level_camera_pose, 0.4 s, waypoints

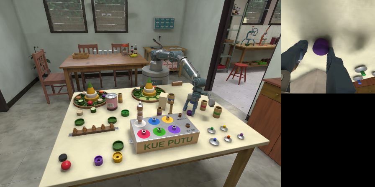R 423 664 984, -13 96 -24, 72 -8 -69, 58. Base. Camera 694, 1 45 89, 100 -1 0
R606666496487596476572492431058 B500500500

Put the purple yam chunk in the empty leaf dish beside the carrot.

R606666496487596476572492431044
